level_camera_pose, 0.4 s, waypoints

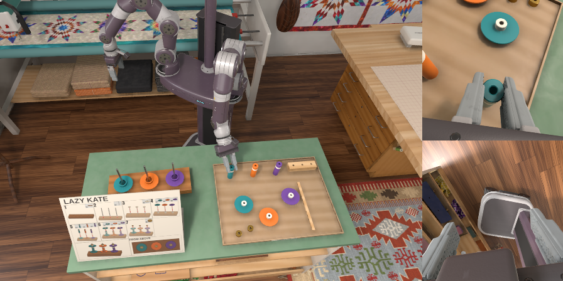R -480 990 1184, 0 100 0, 13 0 99, 94. L 121 1083 643, 27 71 -65, -92 0 -39, 24. Base. Camera 2021, 2 80 59, 100 -2 0
R380748546500600500513500599094 L530771411527571435408500461024 B500500500

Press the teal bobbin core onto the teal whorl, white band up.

L525751410525571434407499464001
